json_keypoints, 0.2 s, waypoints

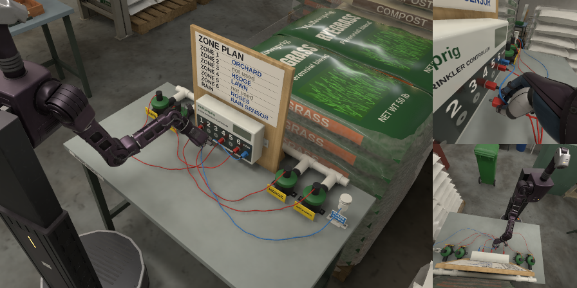R 485 -415 122, 53 -10 -84, -27 -96 -6, 11, tips 12 28 105, 20 51 106, 6 52 106, -9 36 47, -18 35 43. Base. Camera -534 -976 1232, 64 33 -70, 45 -89 0
{"arm": {"points": [420.6, -402.9, 223.2, 488.7, -400.2, 123.3, 480.3, -429.7, 121.4], "thumb": [11.7, 27.8, 104.7], "index": [20.1, 50.5, 106.1], "middle": [5.7, 51.7, 105.6], "ring": [-8.6, 36.3, 47.1], "little": [-18.4, 35.3, 42.9]}, "base": [0.0, 0.0, 0.000]}

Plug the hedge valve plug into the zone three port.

{"arm": {"points": [437.0, -403.0, 217.2, 504.0, -405.5, 117.2, 498.4, -424.7, 116.0], "thumb": [15.7, 53.3, 94.2], "index": [17.6, 36.0, 100.6], "middle": [4.7, 39.2, 100.1], "ring": [-9.0, 35.8, 46.7], "little": [-18.1, 35.3, 42.8]}, "base": [0.1, 0.0, 0.000]}
